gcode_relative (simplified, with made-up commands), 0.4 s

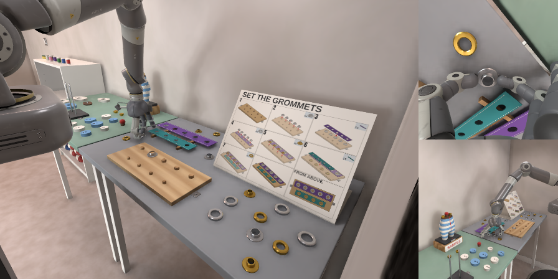R 492 412 7, 0 1 -100, 67 74 1, 32, tips 0 -29 158, 30 116 164, 0 26 160, -30 116 164. Camera 108 -553 435, 59 70 -41, 77 -64 1

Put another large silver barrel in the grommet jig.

G91 G1 X-5.4 Y-13.4 Z35.8 A0.1 B-0.2 C-4.3 S16.9
M100 (index) 0.0 -2.4 1.1
